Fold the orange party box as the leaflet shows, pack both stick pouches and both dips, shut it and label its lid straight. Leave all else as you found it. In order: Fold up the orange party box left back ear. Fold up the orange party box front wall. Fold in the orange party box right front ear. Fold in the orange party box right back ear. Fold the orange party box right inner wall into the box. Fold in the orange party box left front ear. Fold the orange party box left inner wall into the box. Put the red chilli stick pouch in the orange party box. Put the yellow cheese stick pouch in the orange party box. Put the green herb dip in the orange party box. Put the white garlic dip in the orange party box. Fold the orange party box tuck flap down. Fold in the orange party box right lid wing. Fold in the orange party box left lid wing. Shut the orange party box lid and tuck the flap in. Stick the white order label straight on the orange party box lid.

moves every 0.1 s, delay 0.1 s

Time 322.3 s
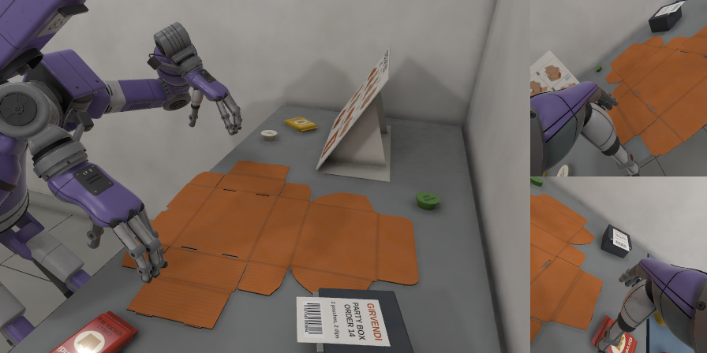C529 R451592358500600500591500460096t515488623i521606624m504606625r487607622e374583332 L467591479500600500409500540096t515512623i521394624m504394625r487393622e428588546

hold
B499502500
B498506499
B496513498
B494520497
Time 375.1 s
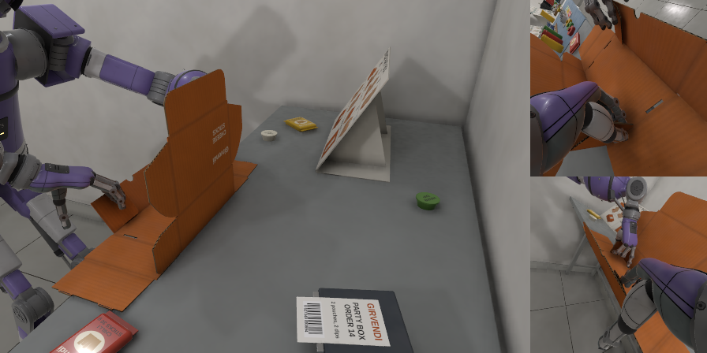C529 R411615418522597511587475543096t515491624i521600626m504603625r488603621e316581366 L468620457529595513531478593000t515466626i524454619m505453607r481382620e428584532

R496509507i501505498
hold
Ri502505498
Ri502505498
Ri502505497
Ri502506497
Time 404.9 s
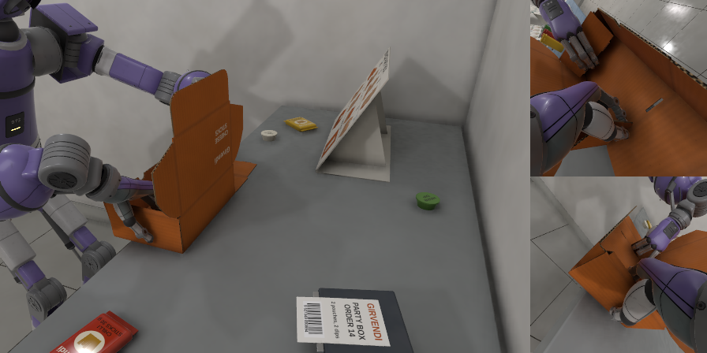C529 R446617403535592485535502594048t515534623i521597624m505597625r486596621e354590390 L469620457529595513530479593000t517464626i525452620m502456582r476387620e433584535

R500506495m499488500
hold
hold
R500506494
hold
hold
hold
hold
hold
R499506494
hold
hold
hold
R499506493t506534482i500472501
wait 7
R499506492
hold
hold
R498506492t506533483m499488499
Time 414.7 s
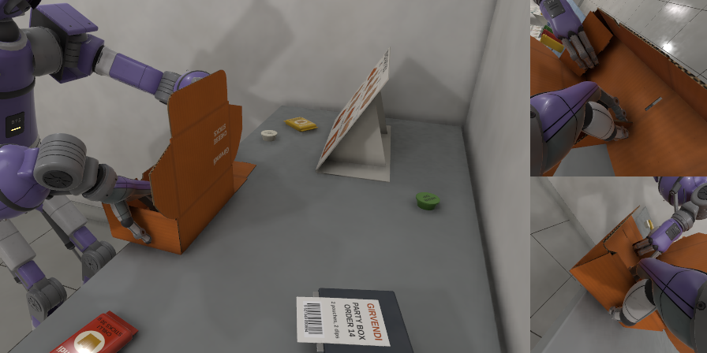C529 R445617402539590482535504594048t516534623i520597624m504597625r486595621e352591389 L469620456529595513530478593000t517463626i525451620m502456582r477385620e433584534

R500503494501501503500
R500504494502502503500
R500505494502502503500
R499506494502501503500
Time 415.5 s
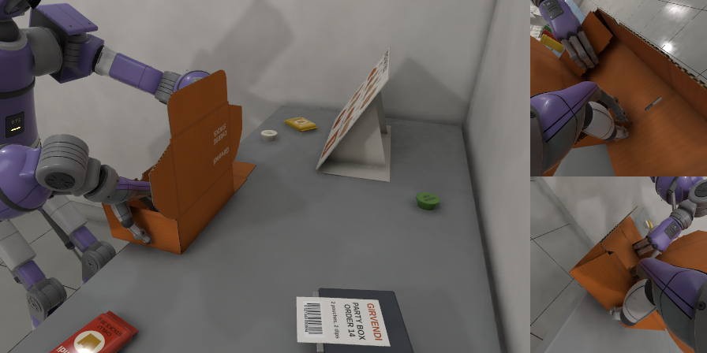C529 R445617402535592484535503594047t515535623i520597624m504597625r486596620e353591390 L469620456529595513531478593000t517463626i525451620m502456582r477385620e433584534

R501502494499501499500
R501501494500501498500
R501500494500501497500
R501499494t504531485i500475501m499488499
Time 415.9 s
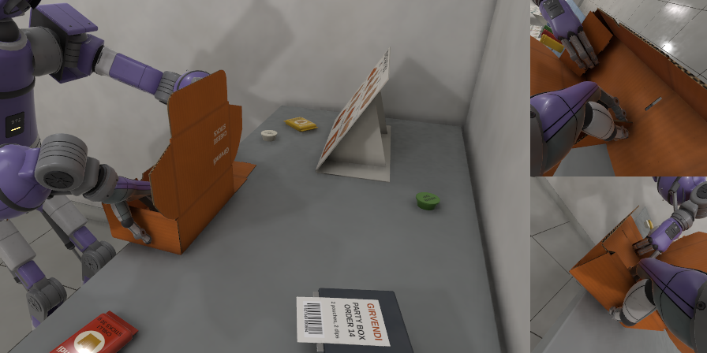C529 R445617402538591483534503594048t516534623i521597624m504597625r486595621e352591389 L469620456529595513531478593000t517463626i525451620m502456582r477385620e433584534

R501500494
R501501494501502501500
R500503494502502502500
R500504494502501503500
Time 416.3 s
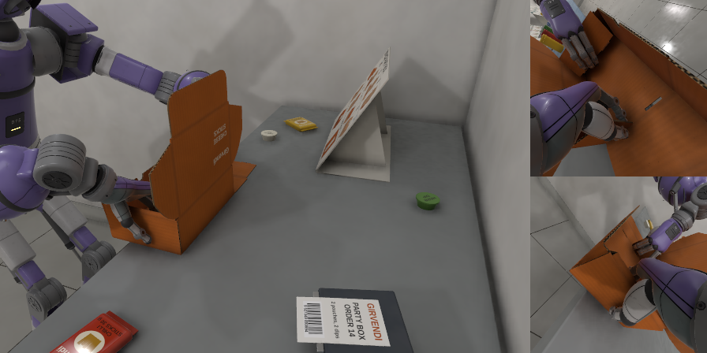C529 R445617402538591482535504594047t516535623i521597624m505597625r486595621e352591389 L469620456529595513531478593000t517463626i525451620m502456582r477385620e433584534

R500505494502501503500
R500506495501501503500
hold
R500506494501501502500
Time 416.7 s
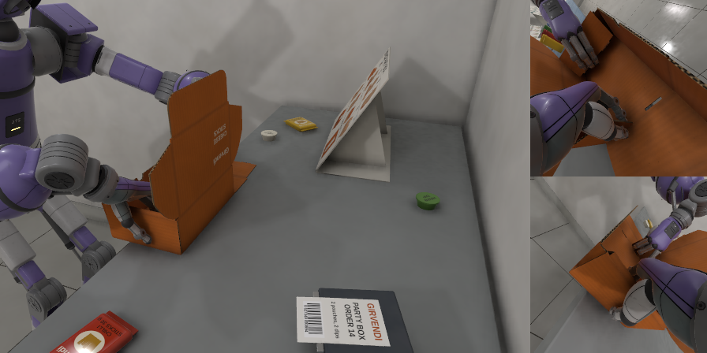C529 R445617402535592483535503594047t515535623i521596624m505596625r486595620e353590390 L469620456529595513531478593000t517463626i525451620m502456582r477385620e433584534

hold
hold
R500505495500500500500
R500503494499500499500
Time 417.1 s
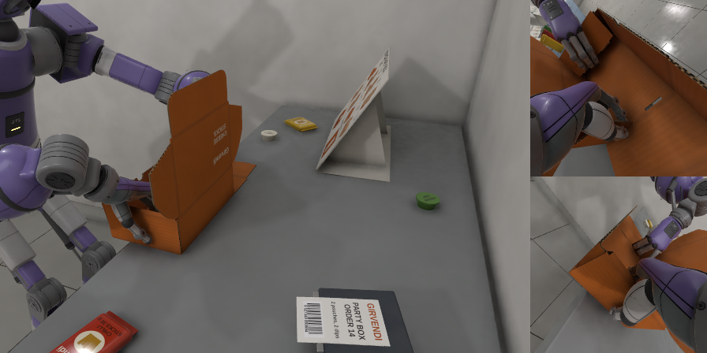C529 R445617402535592484535503594047t515535623i521596624m505596625r486596620e353590390 L469620456529595513530478593000t517463626i525451620m502456582r477385620e433584534

R500502494499501498500
R501501494499501498500
R501500494500501498500
R501499494500501498500
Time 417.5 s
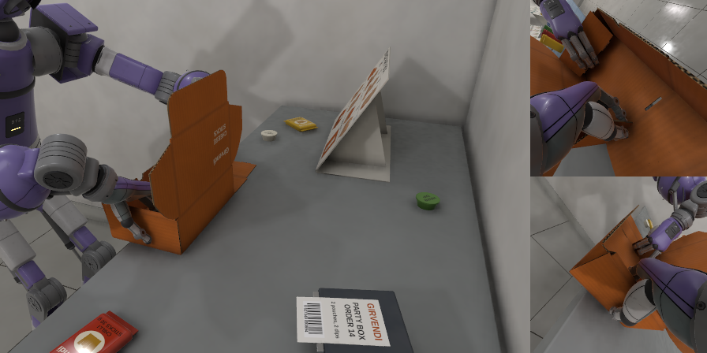C529 R445617402538591482535504594047t515535623i521596624m505596625r486595620e352591389 L469620456529595513530478593000t517463626i525451620m502456582r477385620e433584534

R501500494
R501501494501501501500
R500502494502501502500
R500504494502501503500
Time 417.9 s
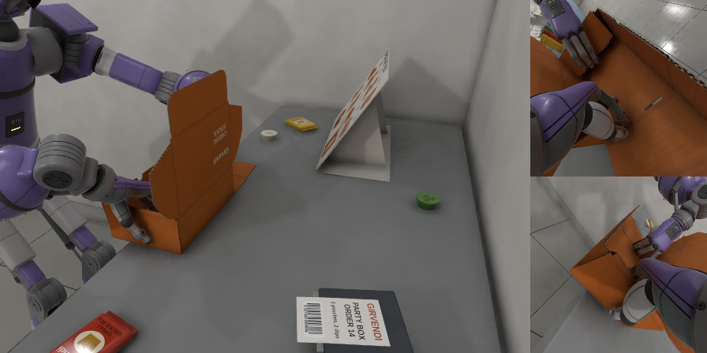C529 R445617402538591482535504594047t516535623i521596624m505596625r486595621e352591389 L469620456529595513530478593000t517463626i525451620m502456582r477385620e433584534

R500505494502501503500
R500506495502501503500
hold
hold
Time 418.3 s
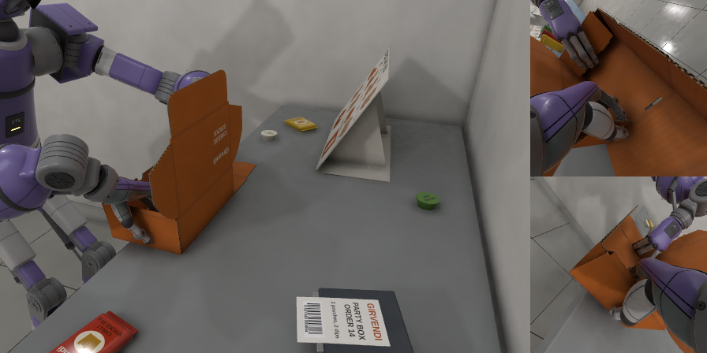C529 R445618402535592484535503594047t515535623i521596624m505596625r486595620e353591390 L469620456529595513530478593000t517463626i525451620m502456582r477385620e433584534

R500505495500500500500
R500503494499500499500
R500502494499501498500
R501501494500501498500
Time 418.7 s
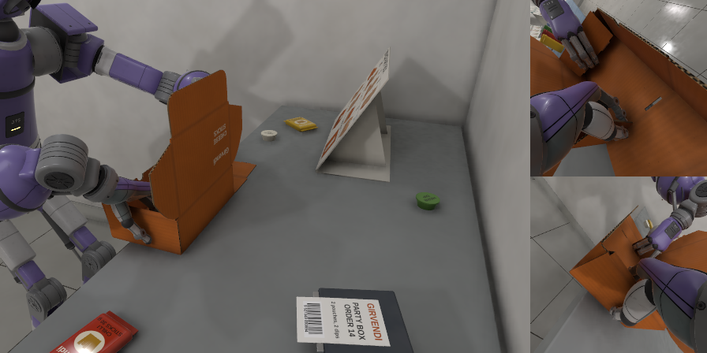C529 R445617402536592483535503594047t515535623i521596624m505596625r486595620e353591390 L469620456529595513531478593000t517463626i525451620m502456582r477385620e433584534

R501500494500501498500
R501499494500501498500
R501500494
R501501494501501501500
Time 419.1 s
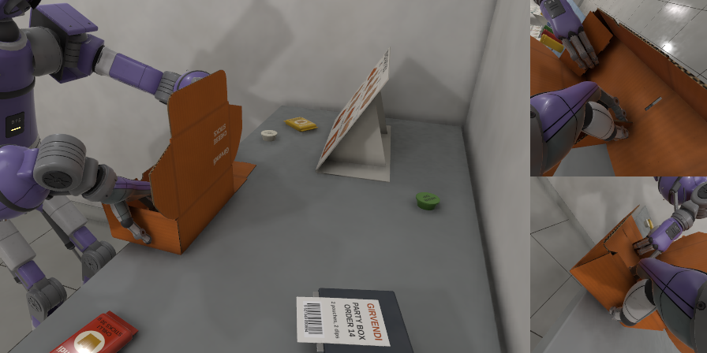C529 R445617402539590482535504594047t516535623i521596624m505596625r486595621e352591389 L469620456529595513531478593000t517463626i525451620m502456582r477385620e433584534

R500502494502501502500
R500504495502501503500
R500505495502501503500
R500506495502501503500
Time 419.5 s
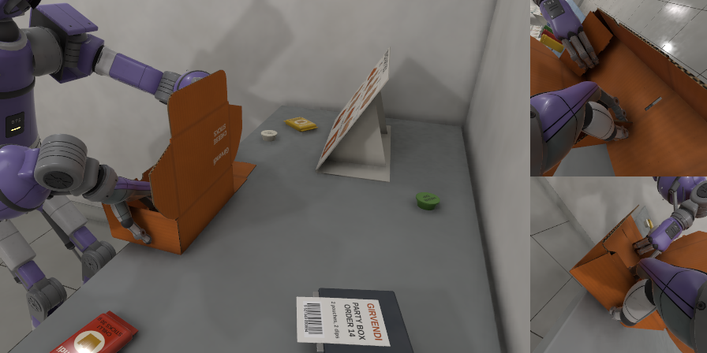C529 R445617402536592483535504594047t515535623i521596624m505596625r486595620e353591390 L469620456529595513531478593000t517463626i525451620m502456582r477385620e433584534

hold
Rt506531485i500476501r501490501
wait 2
R500504496t503516494i500488501m499494500r501495501
R500503497t499500500i500500501m500499500r501500500
R500501498500500501500t500499500i500501500m500501500r500501500
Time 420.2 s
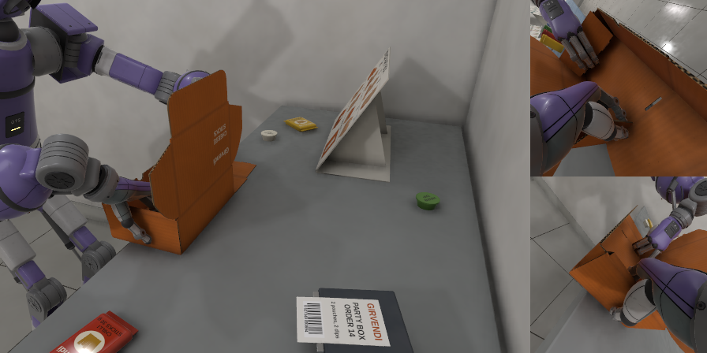C529 R445617402535592484536503593049t514534623i521597624m505597625r486596620e353591390 L469620456529595513531478593000t517463626i525451620m502456582r477385620e433584534

R500500499t500499500i500501500m500501500r500501500
R501498500500500500500t501499500i500499500m500501500r500502500
R501495501t500498500i500500501m500502500r501502500
R500490501501499499500t500485501i500503501m500508500r502504501
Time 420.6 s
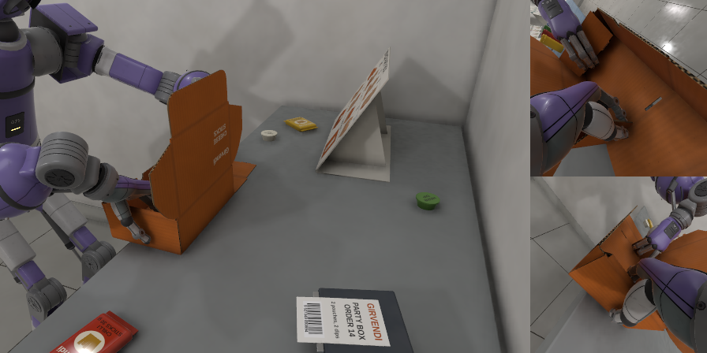C529 R445617403535592483536504593054t514531623i521601624m505599625r485598620e353591390 L469620456529595513531478593000t517463626i525451620m502456582r477385620e433584534

R499485500502499498500t501469500i501503501m500509500r502510501
R497482499502500499500t501466500i501503500m499508500r501508501
R497484500503501501500t501479500i501502499m499502500r500503500
R496490502506504506500t500493500i500501499m500498500r500497500
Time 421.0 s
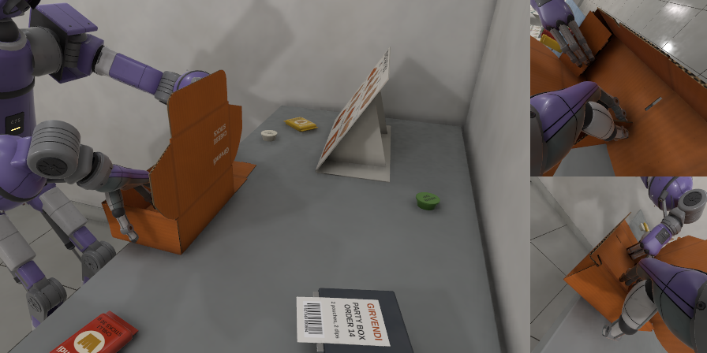C529 R443609403536592486536500593095t515498624i521607624m504609625r487608621e353589388 L469620456529595513530478593000t517463626i525451620m502456582r477386620e433584535

R494498503508507511500t500501500i500499500r500495500
R493501502509509514500m500497500r500495500
R493502502509510514500m500497500r500495500e503494498
R492503502509510515500i500504499m500496500r500495500
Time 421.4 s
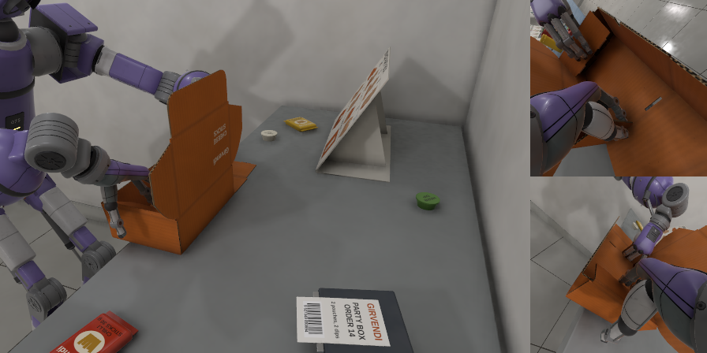C529 R439609405518598494547496588090t515500624i521602625m504606625r487601621e354587388 L469620456529595513530478593000t517463626i525451620m502456582r477385620e433584535

R491503502508510514500i500505498m500495500r500496500
R485502506506508510500i500505498m500495500r500496500
R478502508504507505500i500503499r501496501
R476502510503508502500i500502499m500496501r501495501
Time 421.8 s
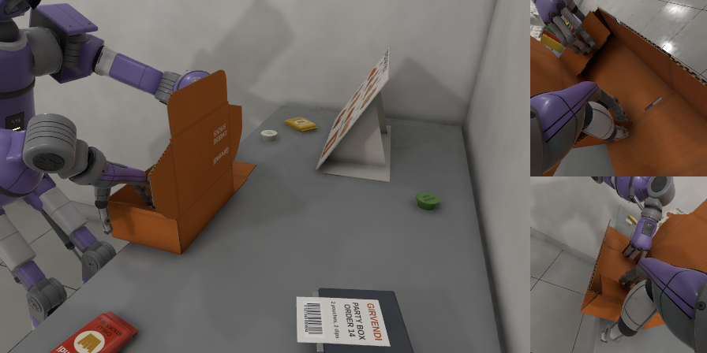C529 R432609408504600502559496581088t515499624i521604625m504601625r487598621e350588386 L469620456529595513530478593000t517463626i525451620m502456582r477385620e433584535

R479501510502511501500i501500500r501495501
R487501510501514501500i500497501r501495501
R494501509501517500500i500496501r500495501
R499501509500519500500i500496501r500495501
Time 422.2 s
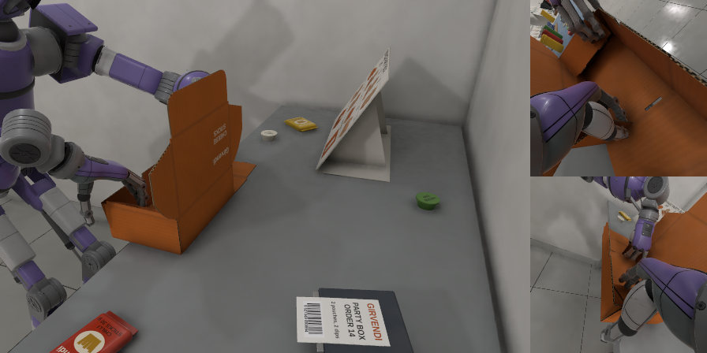C529 R425609412504600504572495570087t515499624i521604625m504598626r488597622e342590385 L469620456529595513530478593000t517463626i525451620m502456582r477385620e433584534

R502501508500519500500i500496500r500494500
R506501507500520500500i500496500m500499500
R509501506501520500500i500496500m500498500
R509502506501519500500i500496500m500496500
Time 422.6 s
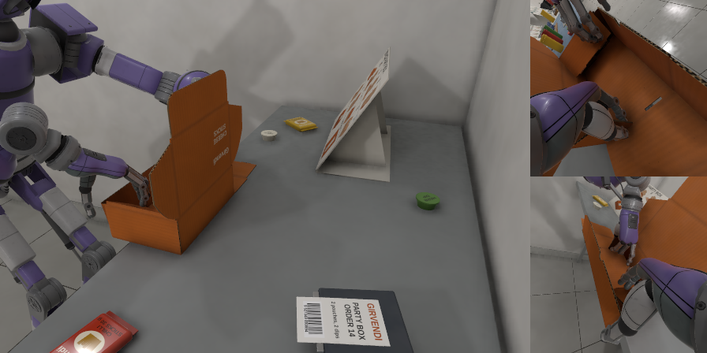C529 R426608416506600502588494547084t515499624i521598625m504598626r489593621e338592384 L469620456529595513530478593000t517463626i525451620m502456582r477385620e433584534

R509502506500518500500
R507502504500511500500r499499501
Rr498500501
R502502499500501501500r498501501
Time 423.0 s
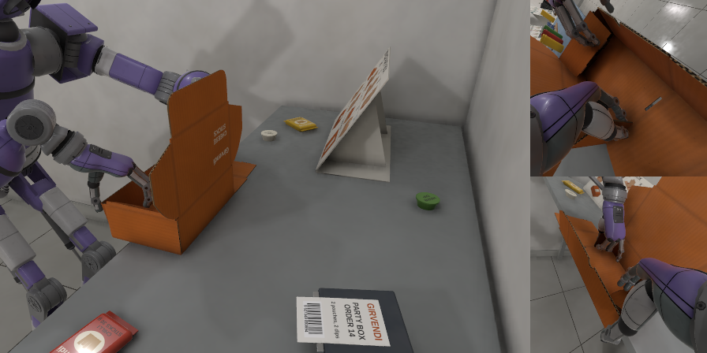C529 R428608418507600502596493528080t515499624i521594625m504594626r488592622e340594386 L469620456529595513530478593000t517463626i525451620m502456582r477385620e433584534

Rr498502500
hold
Rr499502500
R506501498500502500500r499501500
R511501497501504500500
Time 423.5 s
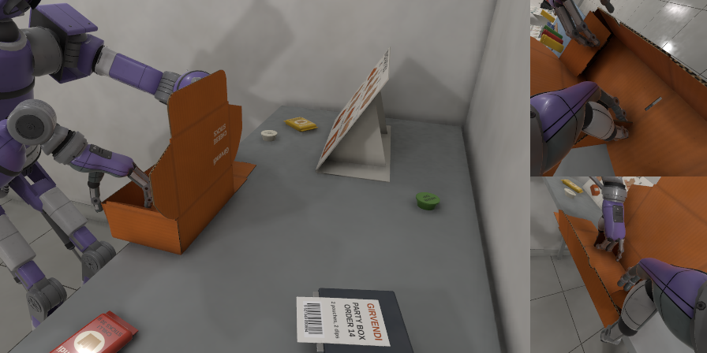C529 R428608418506600502596494527080t515499624i521594625m504594626r487594622e340594386 L469620456529595513530478593000t517463626i525451620m502456582r477385620e433584534

R513501497501504499500
R512502498501501497500
R510503499500499498500
R508504500500498500500
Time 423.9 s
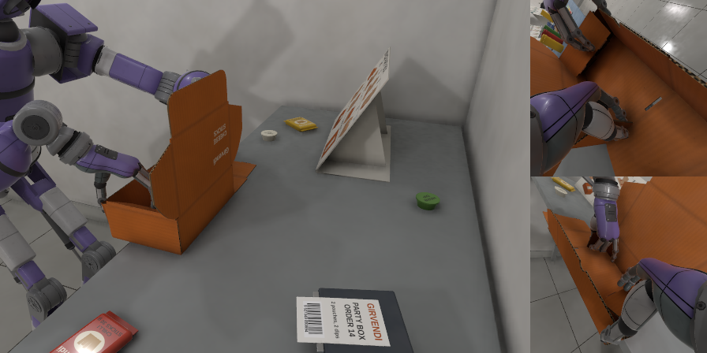C529 R432608417509600502597491524081t515499624i521595625m504594626r487595622e342595387 L469620456529595513530478593000t517463626i525451620m502456582r477385620e433584534

R507505499499500506500
R506507499498502510500r500500499
R505506499498502508500t499502501
Rr501499500
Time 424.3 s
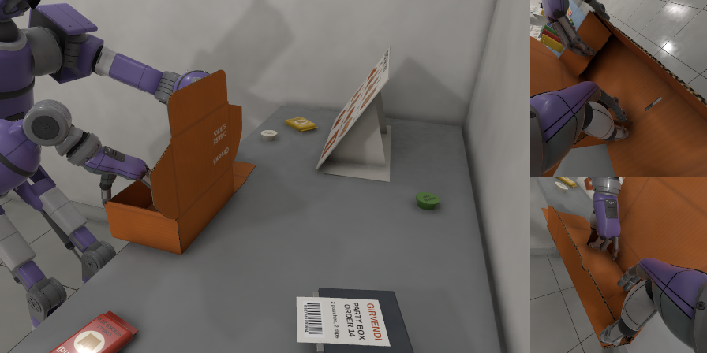C529 R435610417501600500597499523082t516498624i521595625m504594626r487596621e348593389 L469620456529595513530478593000t517463626i525451620m502456582r477385620e433584534

hold
R502502499500500501500
Ri500499500r500497500
Rt500508501i500496501m500498500r500493500
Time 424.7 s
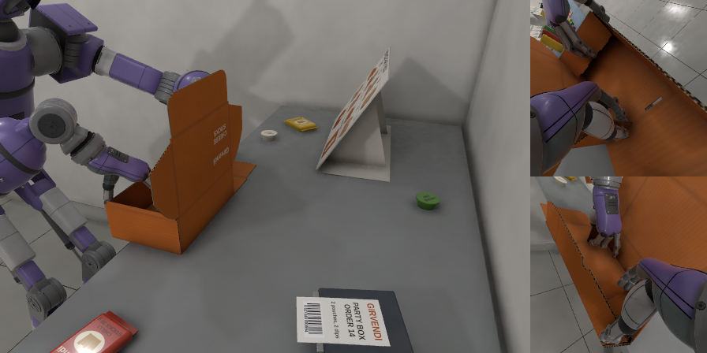C529 R435610417500600500597500523081t515498625i521595625m504594626r488596621e348593389 L469620456529595513530478593000t517463626i525451620m502456582r477385620e433584534

R501503500500500501500t500514501i500492501m500496500
R501506499500504504500t501518501i500491501m500495500
R500509497499507506500t500512500i500494500m500497499
R500510497499508506500t500507500m500498500r499494501
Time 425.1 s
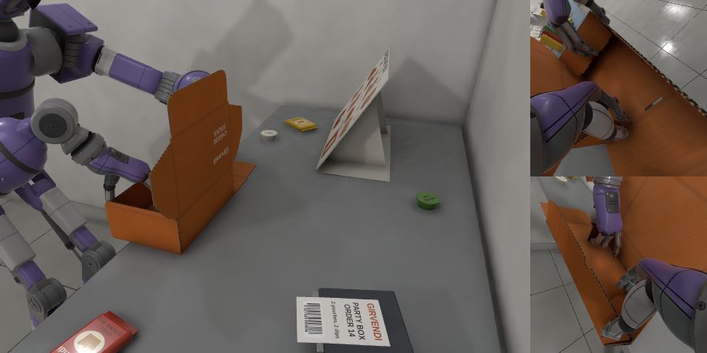C529 R434611417496600500598504520067t516507626i521586626m504590626r488592621e349593389 L469620456529595513530478593000t517463626i525451620m502456582r477385620e433584534

R500510497499506504500t499503499i500500499r499493501
R501509497500505503500t499500499m500498500r499492500
R500508498500503502500r500493500
R500507498500502502500i500499500m500496500r500493500
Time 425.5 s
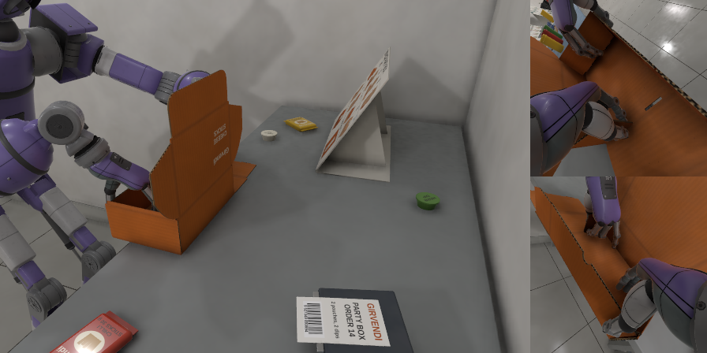C529 R433614416491600499599509512062t516510625i521585626m504589625r488588622e350593390 L469620456529595513530478593000t517463626i525451620m502456582r477385620e433584534

R499507498500502501500t499493500i500507500m500506500r500509500
R500505498500502501500t499496500i500503500m500501500r499503500
Rt500491500i500508500m500507500r499510500
Rt500494500m500504500r499507500
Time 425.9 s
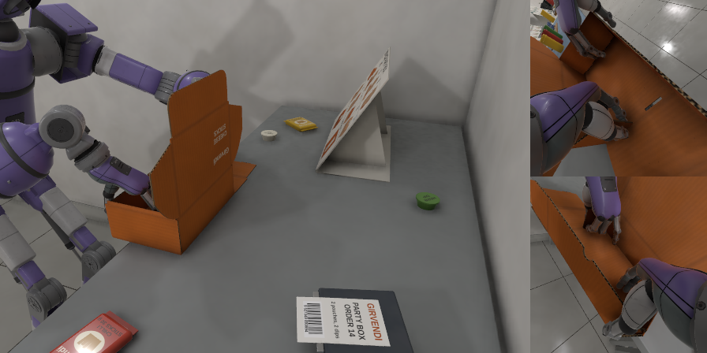C529 R432616416490599499599510510070t515505625i521589626m504590625r488591621e349594390 L469620456529595513530478593000t517463626i525451620m502456582r477385620e433584534

Rr498508500
hold
hold
R503502499
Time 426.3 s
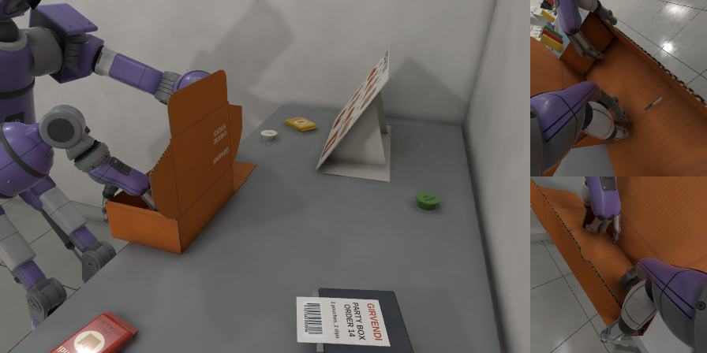C529 R432616416490599499599510510080t515499625i521594626m504594625r488598621e349594390 L469620456529595513530478593000t517463626i525451620m502456582r477386620e433584534

R503502498r499500500
R503502498r499499500
hold
Rr499498500
hold
Rt499501500r499498500
R502503497496505500500r499498500
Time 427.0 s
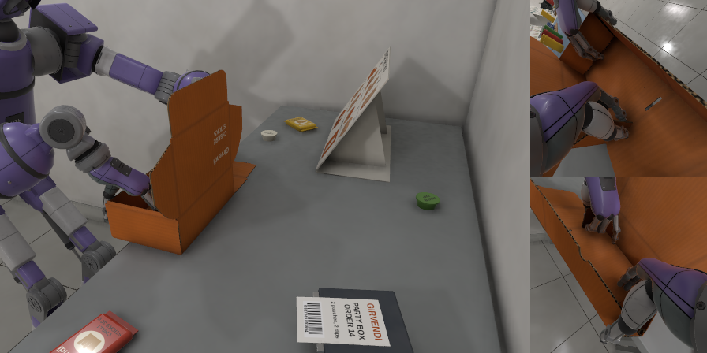C529 R433616415490599499599510510081t515498625i521594626m504594625r488597621e349594390 L469620456529595513530478593000t517463626i525451620m502456582r477385620e433584534

R501504495491509500500t499502499
R501505493490511500500r498497500
R500505492492510500500r497496501
R500504493495507499500t500501500
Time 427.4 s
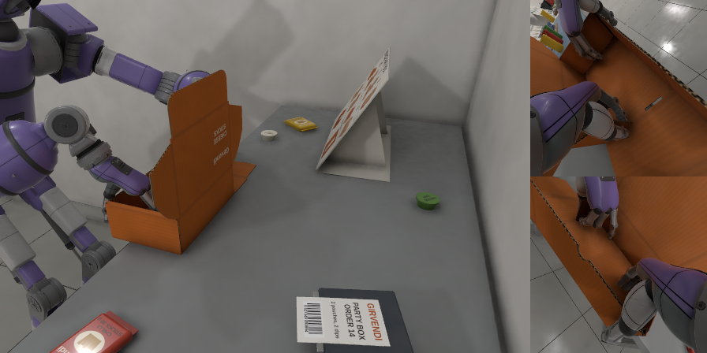C529 R433617415490599491600510500080t514500624i521594626m504594625r490598621e350594391 L469620456529595513531478593000t517463626i525451620m502456582r477385620e433584534

Rr496494501
Rr495493501
Rt500500501r494493501
Rr494492501
Rt501500501r493492501
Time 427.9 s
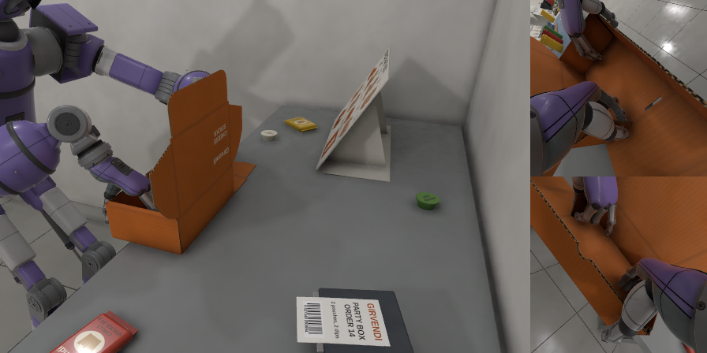C529 R433618414491599488600509496080t514499624i521594626m505594625r492598621e350595391 L469620456529595513531478593000t517463626i525451620m502456582r477385620e433584534

R501501493500502501500r493491501
R502499496501501501500r492490501
R503496500502500502500
R504493503503498502500r492489501
R503493504504497501500r494490501
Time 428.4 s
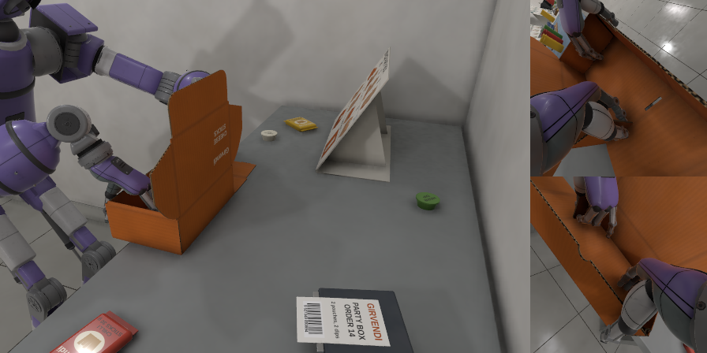C529 R433617415490599489600510499080t515499625i521594626m504594625r488596621e351595391 L469620456529595513530478593000t517463626i525451620m502456582r477385620e433584534

R499493503505493499500
R494493501506488497500r497496500
R490494499506484495500t500499500r498499500
R489495498506482495500r500501500
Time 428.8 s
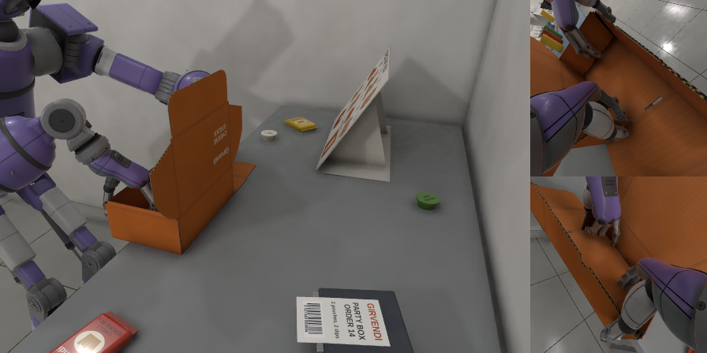C529 R432613417493600495599508511079t515500625i521594626m504594625r482588622e349594390 L469620456529595513530478593000t517463626i525451620m502456582r477386620e433584534

R491498495504482497500r501503500
R493500493502481499500r502504500
R493502492501481500500r502504500
R494501492500481500500r502503500
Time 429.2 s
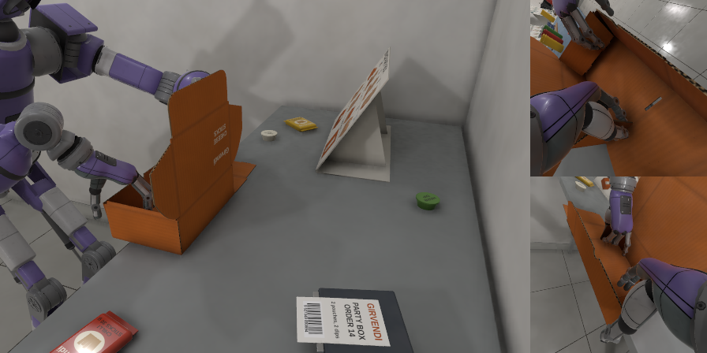C529 R428612415499600499593502537080t515499625i521594626m504594625r482591622e342593386 L469620456529595513530478593000t517463626i525451620m502456582r477386620e433584534

R497501491500481500500r502502499
R501501490500480500500r502501499
R503501490501480500500r503501499
R506501490500481501500r503500500
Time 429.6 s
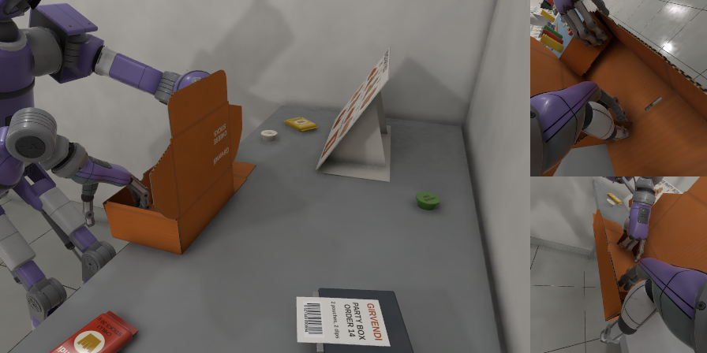C529 R426612412500600499578501562080t515499625i521594626m504594625r485595621e342591385 L469620456529595513530478593000t517463626i525451620m502456582r477386620e433584534

R514502488500483501500r504500500
R522502487500485500500
R525501488499488496500
R523501490497489492500r499499501
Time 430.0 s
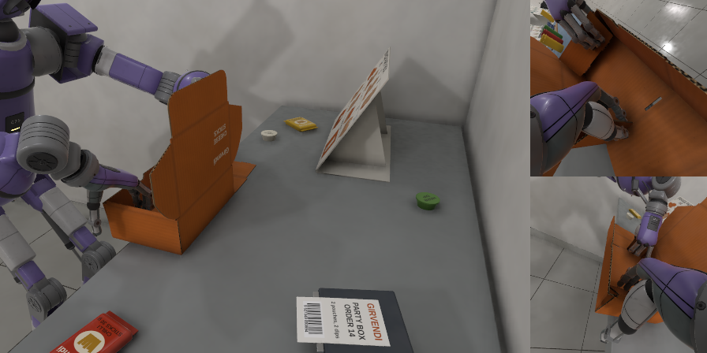C529 R431612407499600500560500580080t515499625i521594626m504594625r489595621e351588387 L469620456529595513530478593000t517463626i525451620m502456582r477386620e433584534

R518501492496491488500
R513501494495492485500
R511502494495493483500r499500500
R511502495495493482500
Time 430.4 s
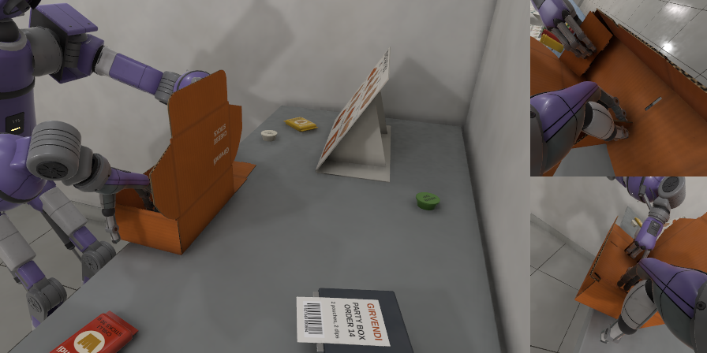C529 R439611403520598495546496589081t515499625i521594626m504595625r488595622e353588388 L469620456529595513530478593000t517463626i525451620m502456582r477386620e433584534

R511502495495492482500
R511503495495492483500
R510504495496493483500
R508505496496494482500
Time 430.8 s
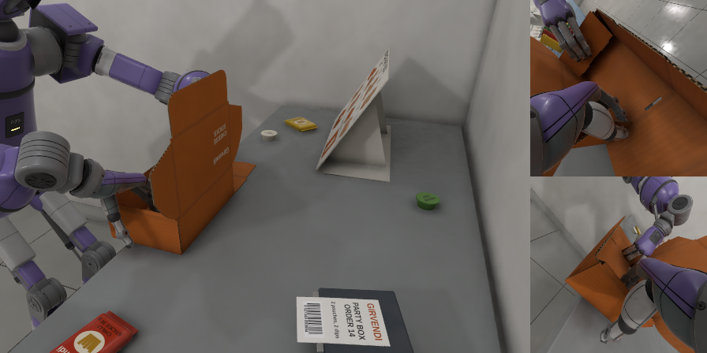C529 R444612402542590492535492593081t515499625i521594626m504595625r488595622e349591388 L469620456529595513530478593000t517463626i525451620m502456582r477386620e433584534

R504507497497495482500
R501508499497496483500
R501507499498498489500
R501504500i500499500
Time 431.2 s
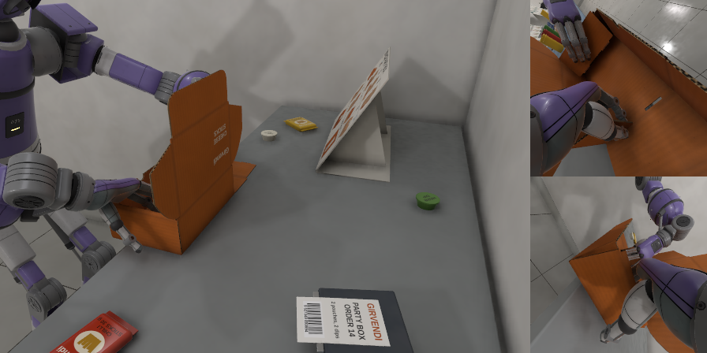C529 R446613401566574492524489596081t515499625i521595625m504595625r488595622e341598389 L469620456529595513530478593000t517463626i525451620m502456582r477386620e433584534

hold
hold
R502502499t500501500i501500500m500497500r500498500
R502503500t500503500m500495500r500496500
R503505500501500500500r500496500
